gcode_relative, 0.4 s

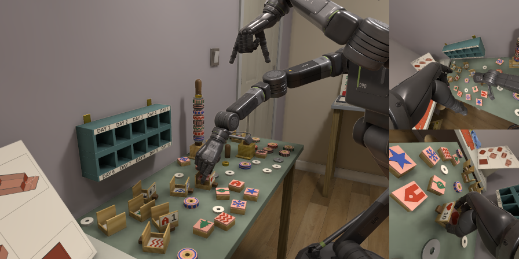R 673 -22 34, 26 -16 -95, 53 85 0, 25, tips 15 18 124, 16 72 126, 7 45 62, -10 42 56, -22 41 51. L 541 22 450, 0 0 -100, -100 0 0, 72, tips 15 12 123, 15 -105 124, 6 -43 74, -10 -40 66, -21 -39 59. Base. Camera 855 898 499, -15 -95 -29, -99 16 -1

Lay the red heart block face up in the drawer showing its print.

T1 G91 G1 X0.0 Y-0.2 Z-1.5 A0.0 B0.0 C0.0 S10.4
T1 M100 (thumb) -0.5 -7.7 1.8
T1 M100 (index) -1.5 7.2 1.7
T2 G91 G1 X0.0 Y0.0 Z0.0 A0.0 B0.0 C0.0 S71.6
